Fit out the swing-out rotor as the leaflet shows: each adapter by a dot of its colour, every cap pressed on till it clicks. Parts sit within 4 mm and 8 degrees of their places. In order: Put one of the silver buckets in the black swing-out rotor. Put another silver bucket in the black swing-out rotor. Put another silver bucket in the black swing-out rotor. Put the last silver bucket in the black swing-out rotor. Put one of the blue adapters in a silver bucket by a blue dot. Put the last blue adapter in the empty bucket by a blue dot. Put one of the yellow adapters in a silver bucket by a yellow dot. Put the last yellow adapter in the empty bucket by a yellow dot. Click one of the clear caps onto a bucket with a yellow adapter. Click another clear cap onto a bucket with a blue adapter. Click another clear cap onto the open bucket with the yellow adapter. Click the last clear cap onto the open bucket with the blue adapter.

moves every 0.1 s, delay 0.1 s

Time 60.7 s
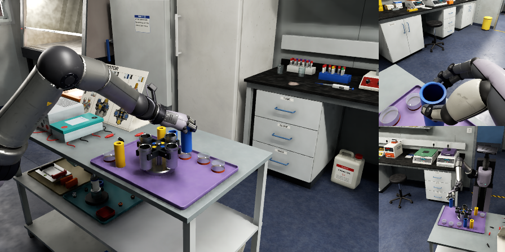C521 R494596502526567569594500465031t513516605i520560605m505559605r492536548e430531423

R471497529498482501500t501507499i499495499m500497499
R479501521498487501500t501505499i499496499m500498499r500499501
Rt501504499i499497499r500499503
Rm500499499r500499503
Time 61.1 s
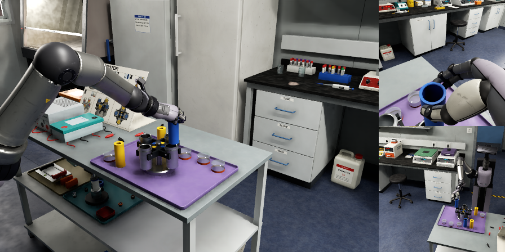C521 R484594512511570571599500485032t513515605i520559606m506560605r492536547e428529424

R497499502t501507499r500499503
Rt501511498i500495499m500496499
Rt501517496i499492498m499493498r500500499
R499499500t502521495i499489497m499491497
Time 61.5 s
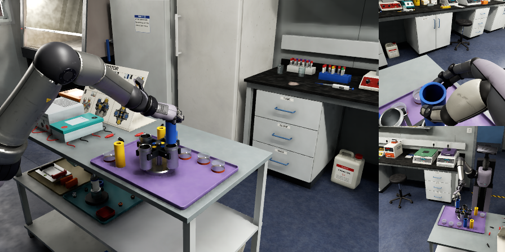C521 R482595513508570571599501488032t513515604i520560605m506560605r492535551e428529425

Rt501520496r500500498
Rt501517496i499490498m500492498r500501498
R500501500501500499500i499491498m500493498
R500505500t501514498i499492499m500495499
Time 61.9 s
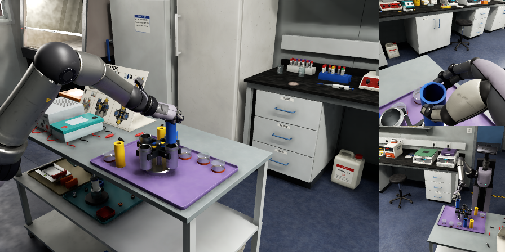C521 R482595513508570571599501488031t513516604i520559605m505559605r492535548e428529425

R500509500502500499500t501512498i499493499r500501499
R500511500t501510499i499494499m500496499
R499512500t501508499i499495499m500497499
R498512500t501506499i500496499m500498499r500499501
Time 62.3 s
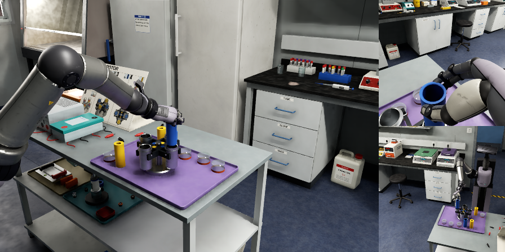C521 R483597513509569572599500488031t513516605i520560606m505559605r492537547e431531424

R498516500t500505499m500499500r500499502
R499522500t500504499i500497499r500499503
R499530500t500507499i499496499m500498499
R499535500t501512498i499494499m500495499
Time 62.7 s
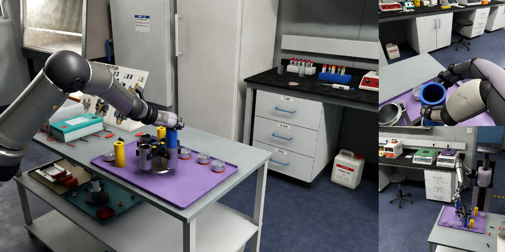C521 R483603513509569572599500488033t513515604i520560605m505560605r492535549e435536424

R499534500t501517497i499492498m500493498r500500499
R499529500t502518496i499491498r500500498
R499522500t501515497
R499515500t501513497i499492498m500495498r500501498
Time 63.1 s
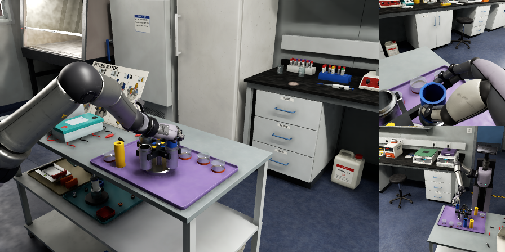C521 R483614513509569572599500488031t513516604i520559605m505559605r492535549e440542426

R499510500t501511498i499493499
Rt501510498i499494499m500496499
Rt501511498
hold
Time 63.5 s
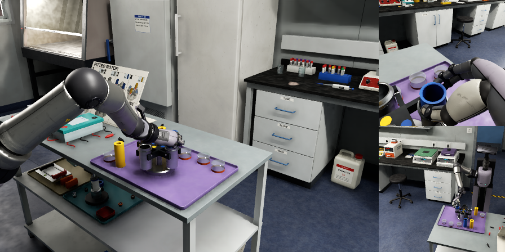C521 R483617513509569572599500488031t513516604i520560606m505559605r492536547e441543426

hold
Rt500506499i500496499m500498499
Rt500501500i500499500m500499500
Rt500499500i500501500m500501500
Rt500498500i500503500m500503500
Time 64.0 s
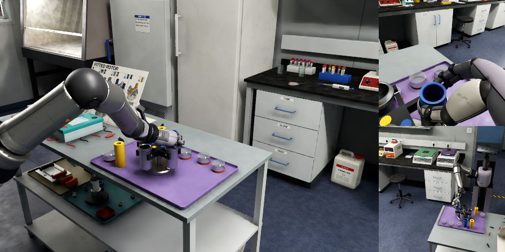C521 R483617513509569572599500488033t513514604i520560606m505559605r492536547e441544426

Rt500497500i500504500m500505500
Rt500494500i500508500m500509501r500499502
Rt500497500i500506500m500509501r500499504
Rm500505500r500499504
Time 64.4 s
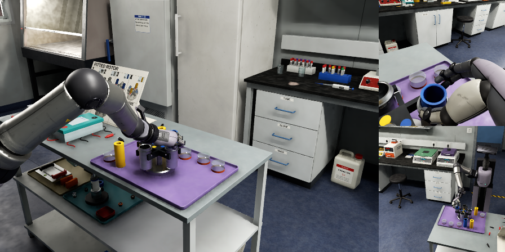C521 R483617513509569572599500488044t513510604i520567606m505566605r492536548e441544426

Rm500501500r500499505
Rr500499504
R499495504499498500500t500498500i500502500m500501500r500499503
R500487512499494500500r500499502
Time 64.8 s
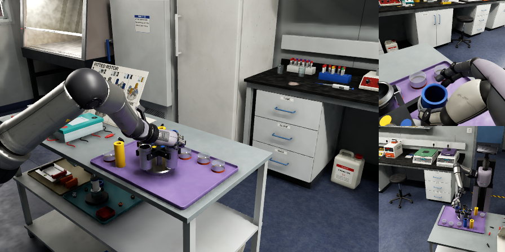C521 R483617513509569572599500488046t513510604i520569606m505569605r492534554e441544426

R501481522498488500500
R502481532497482500500
R502485539496478499500
R502491543495476499500
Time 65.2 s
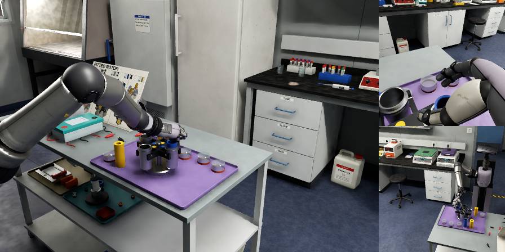C521 R483613520499571571600500501050t513508604i520570606m505570605r492533555e439541429

R502495545495475499500
R502498545496474499500
R501501544496475499500
R501504542496476498500
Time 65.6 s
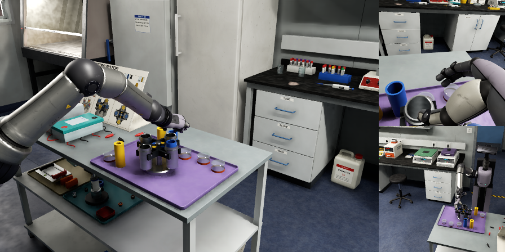C521 R484612536479575563595500531050t513508604i520570606m505570605r492533555e435543446

R499505534497481498500
R498504522498488499500
hold
R499500503500498500500
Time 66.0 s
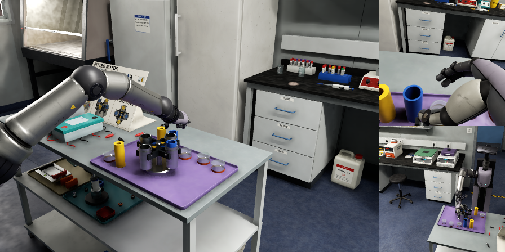C521 R484613544470577557589500546050t513508604i520570606m505570605r492533555e434548454

hold
hold
R498499500
hold
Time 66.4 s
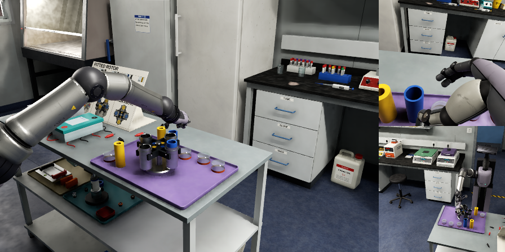C521 R484613544470577557588500547050t513508604i520570606m505570605r492533555e434549455

hold
hold
R497501511
R496505522
R494513530
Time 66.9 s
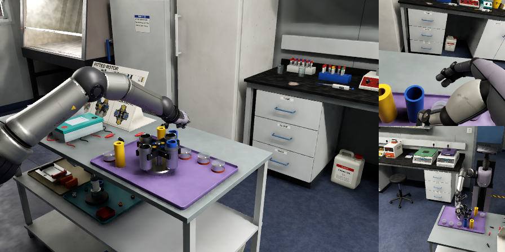C521 R483614545470576557588500547050t513508604i520570606m505570605r492533555e433550458

R494520532
R495526525
R496528516t500505500i500497500m500496500
R497525508t500506500i500490500m500495500
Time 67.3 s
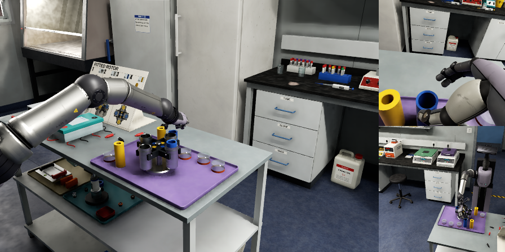C521 R482619554469577556588501547050t513508604i520570606m505570605r492533555e432557464

R498520503m500495500
R499512501t500504500i500495500m500495500
Rt500504500i500498500m500495500
Rm500496500
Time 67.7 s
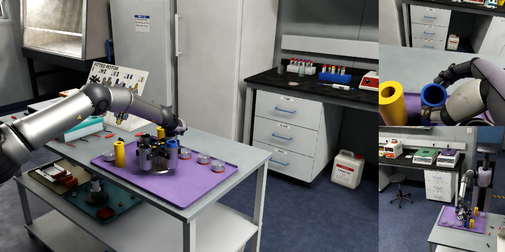C521 R482627556470577557588500547036t513514604i520562606m505564605r492533555e433563466

Rt499500500i500498500m500499500
Rt500514497i499491498m500494498r500500499
Rt502527492i498484496m500487495r500500498
Rt503531489i498483494m500486494r500500497
Rt503526492i499485496m499489496
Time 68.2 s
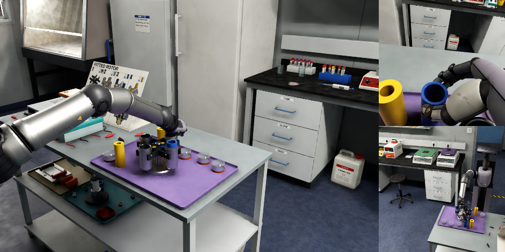C521 R482627556470577557588500547031t513517604i520560605m505560605r492533554e433563466

Rt502524493i499486496m499489497r500500498
Rt502520495i499488497m500491498r500500498
R498499500t501515497i498491498m500494499r500500498
Rt501511498i499493499m500496499r500500498
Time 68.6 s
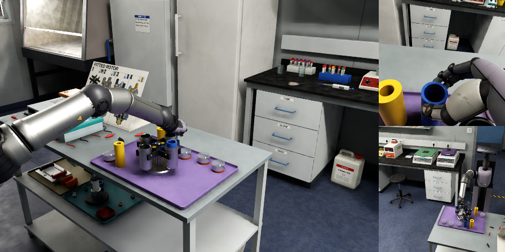C521 R482627556470577557588500547031t513517604i520560605m505560605r492534551e433563466

Rt500508499i499494499m500497500r500500498
R498499500t500506499i499495499m500498500r500501498
Rt500505499i499496499m500499500
Rt501505500r500501500
Rt501507499m500498499r500501501
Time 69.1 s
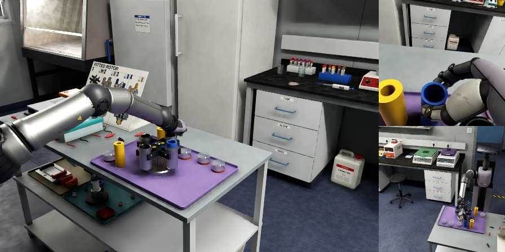C521 R482627556470577557588500547032t513515604i520560605m505560605r492534548e433563466

Rt501512498i499494499m500496499
Rt501514498i499492499m500495499r499501499
Rt501514497i499492498e505502496
Rt501513498r500501498e508503492
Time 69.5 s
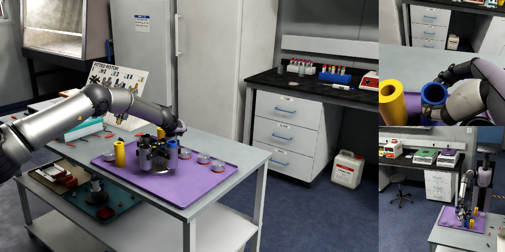C521 R482627556470577557588500547031t513516605i520560606m505560605r491536548e433563466

Rt500510498i499493498m500496499e511504490
Rt500508499i499494499m500497500e511505490
Rt500507499
Ri500495499r500499501e510506490
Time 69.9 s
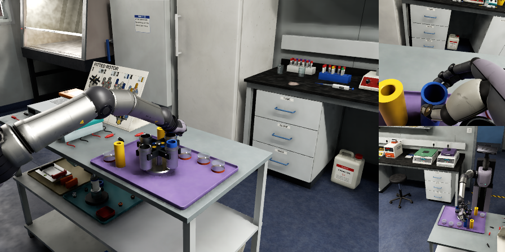C521 R482627556470577557588500547032t513516605i520560606m505560605r492536547e437564463

Rt500507499m500498499
Rt500506499i500496499e510507490
Rt500505499m500499499r500500502
Rt500506499e509508491
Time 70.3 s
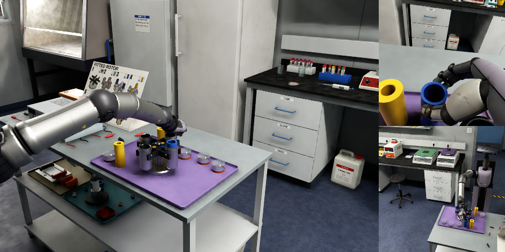C521 R481627556469576557588500547032t513516605i520560605m505560605r492535548e438565461

Rt500510498i499494499m500497499e509509491
Rt501515497i499492498m500494499r500500499e509510491
Rt501518496i498490498m500493498e509510491
R499499500r500500498e509512490
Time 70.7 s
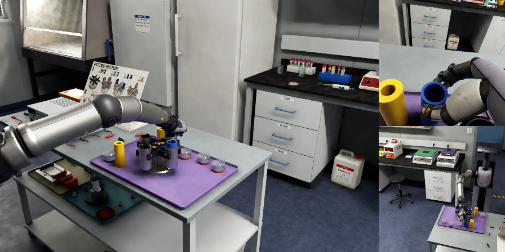C521 R481627556469576557588501547031t513516604i520559605m505560605r492535549e441568458

Rt501515497i499491498m500494499r500501498e509513490
Rt501514497m500495499e509515490
Rt501513497i499492498e509518488
R500496499t501511498i499493498m500496499
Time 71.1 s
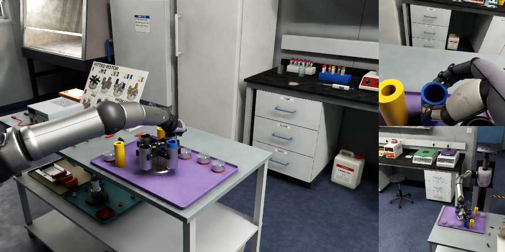C521 R481627556469576557588500547031t513516604i520559605m505560605r492536547e445573454

R500490499t501510498e505506493
R499479500i499494499m500497500e502496493
R498464500t501512498m500496499e501487494
R495451497500502499500t501513498i499493499m500495499e500474492
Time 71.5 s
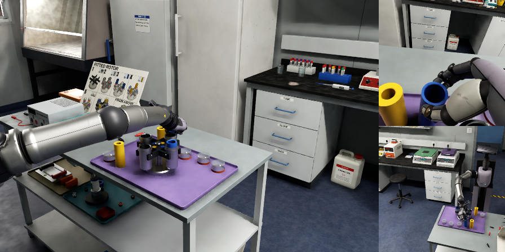C521 R482622556470577557588500547031t513516604i520560606m505560605r492536547e446573452

R489441492499505499500t501512498
R480439486498509499500t501510499m500496499
R471442478498515499500t501508499i499494499m500497499
R464452472497519499500t501507499i499495499m500498499r500500501e477433477
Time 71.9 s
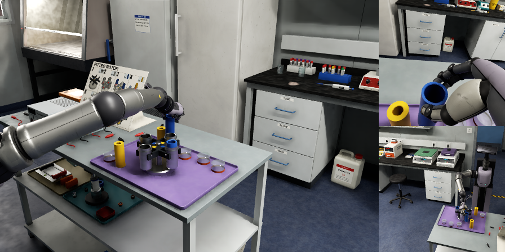C521 R478606554473577558591500542031t513516605i520559606m505560605r492536547e445563449

R461463467497523499500t501506499i499496499m500499499r500499502e473438478
R459475465496524500500t501505499i499497499m500499500
R459484465497524500500r500499502
R461492468497523500500t501510499i499494499m500497500
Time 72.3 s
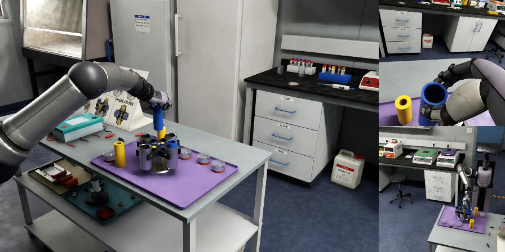C521 R465594543489580560599501516032t513515604i520560605m505561605r492535549e435540441

R466498472497520499500t501514497i499492498m500495498
R474501479497515499500t501516497i499491498m500494498r500501499
Rt501513497i499492498r500501498
Rt500512498m500496499
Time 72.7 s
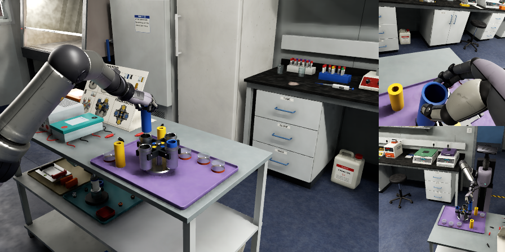C521 R457594535501581559600500498031t513516604i520560605m505560605r492536549e428532439

Rt500511498i499493499
Rt500510498r500500499
Ri500494499m500497499
Rt501509499
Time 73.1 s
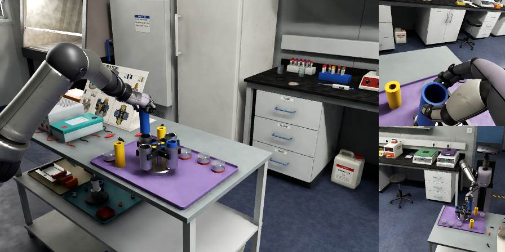C521 R457594535502581558600500497031t513516604i519560606m505560605r492536547e428532439

R498502500499500500500t501507499i500495499m501498500
R499505501497500500500i499495499r500500501
R499509501t501507499
R499511501t501506499i499496499r500499502
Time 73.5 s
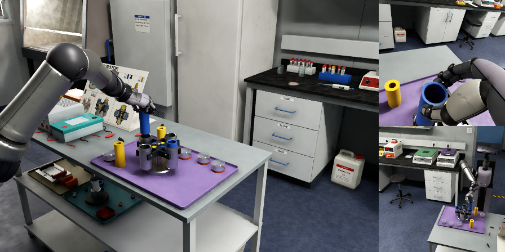C521 R457596535502583556600500497032t513516604i520559606m506560606r492536548e428532441

R499512500m500498499
R499512500t501505499m500499499r500499502
R499516500t501507499m500498499
R499523500t501511498i499494499m500497499e505509508
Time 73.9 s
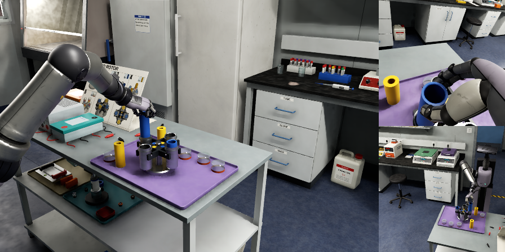C521 R457599535502583556600500497032t513515604i520559605m506560605r492535550e428533442

R499531500t501516497i499492498m499494498r500501499
R499536500i499491498r500501498
R499534500
R498529500t501514497i499492498m500495499r500500498
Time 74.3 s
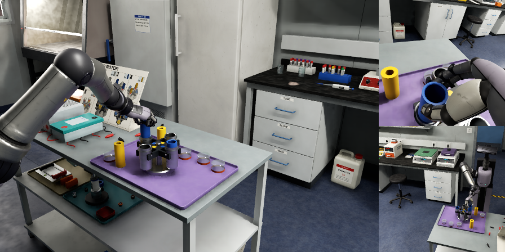C521 R457609535502583556600500497031t513516604i520559605m505560605r492536549e429536445

R498522500t501513497
R499515500t501512498i499493499
R499510500t501511498m500496499
Rr500501500
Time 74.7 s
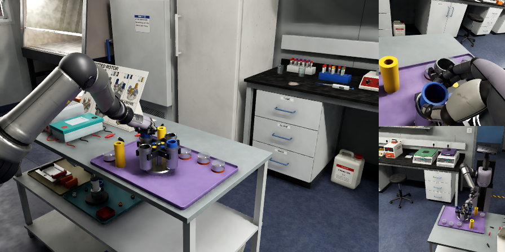C521 R457617535502583556600500497031t513516604i520560606m505560605r492536547e431539448

Rt501510498
Rt501508499i499494499m500497500
Rt501507499
Ri499495499m500498500r500499501
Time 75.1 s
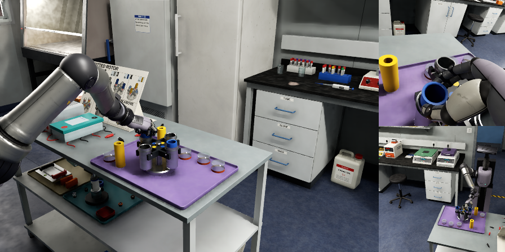C521 R457617535502583556600500497031t513516604i520560606m505560605r492537547e431540449

Rt501506500
Rt500503500i500497500m500499500
Rt500501500i501500500m499500500r500501499
Rt500499500i500501500m500502500
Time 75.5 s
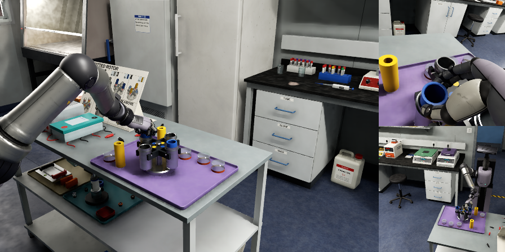C521 R457617535502583556600500497032t513516605i520560606m505560605r492536548e431540449

Rt500497500i500503500m500503500
Rt500496499i499504499m500504500
Rt500494499i500509499m500508500r500499502
Rt500497500i500506500m500508500r500498505
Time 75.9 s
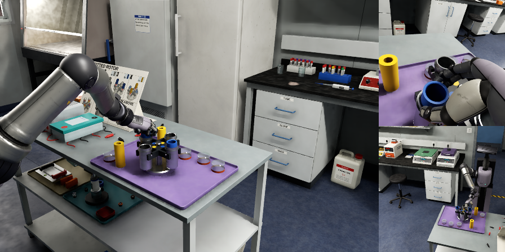C521 R457617535502583556600500497039t513512604i520564606m505564605r492537547e431540449

Rm500504500r500498505
Rr500499505
Rm500499500r500499504
R501494502500499500500t500498500i500501499m500501500
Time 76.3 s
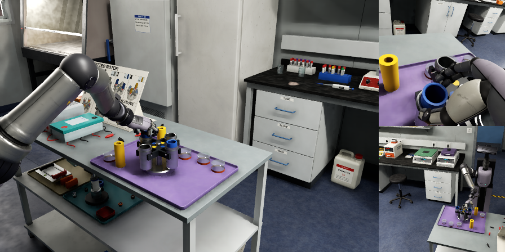C521 R457617535502583556600500497047t513510604i520569606m505569605r492534554e431540449

R503485505501496500500
R508480510503491500500i500501500
R514481516505485500500
R519488521506481500500
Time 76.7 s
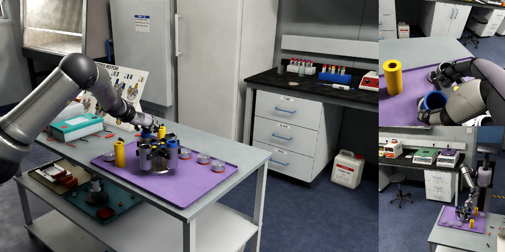C521 R458613537498582557600500502050t513508604i520570605m505570605r492534555e431539447

R522495524507479501500
R523500525507479501500
R522504525507478502500
R521507524507479502500e511523511
